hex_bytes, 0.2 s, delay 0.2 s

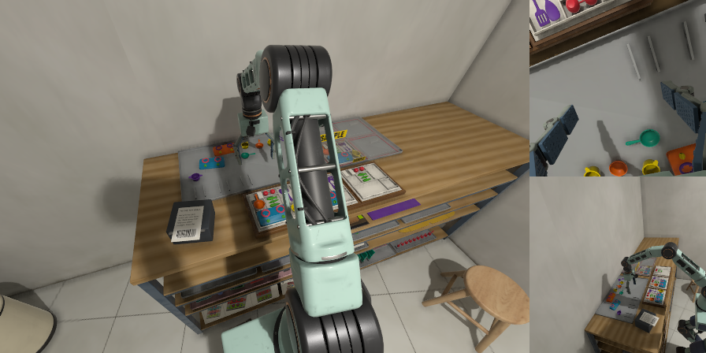R -32 527 632, 5 100 -5, -97 3 -23, 118. Base. Camera 603, 0 70 71, 100 0 0

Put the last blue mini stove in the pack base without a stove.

6AFA897F37EA74285924C800800800
